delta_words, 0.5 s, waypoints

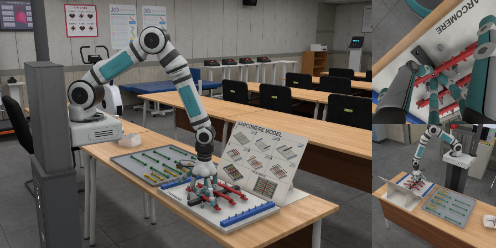R 61 630 1364, -5 100 4, 82 2 58, 18, tips 0 -17 144, 111 -36 130, 10 14 144, -10 13 144, -110 -36 132. Base. Camera 1404, 0 24 97, 100 1 0

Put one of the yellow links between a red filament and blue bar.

R left 56 up 30 away 65 tipnear 1 open 10t500495503i501499499m503504503r497505503l497499497 B500500500
